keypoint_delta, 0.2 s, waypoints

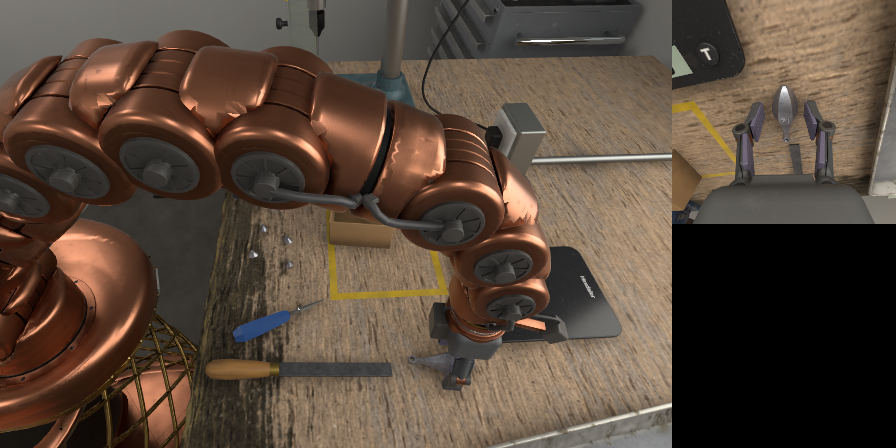R 166 547 221, 0 100 -1, -10 0 -100, 52. Camera 569, 1 76 65, 100 -1 0

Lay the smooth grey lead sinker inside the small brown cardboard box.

R500501500496499464503499537
